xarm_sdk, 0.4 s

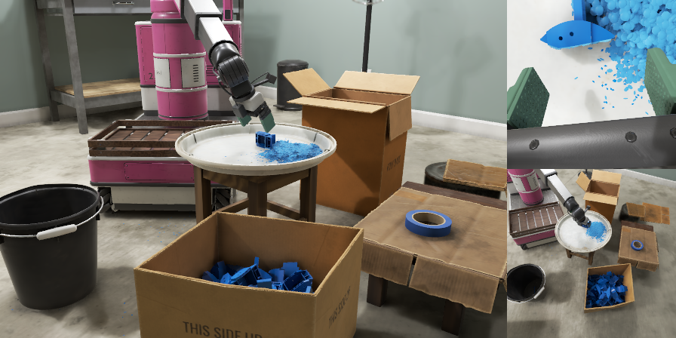R 622 362 422, -36 34 -87, 70 71 -1, 94. Camera 1946 409 733, -94 -4 -33, -4 100 -1
arm.set_servo_cartesian([621.7, 362.1, 422.2, -179.5, -29.7, 135.0])
arm.set_gripper_position(846)

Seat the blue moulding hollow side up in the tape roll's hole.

arm.set_servo_cartesian([609.2, 358.5, 403.1, -180.0, -30.1, 136.2])
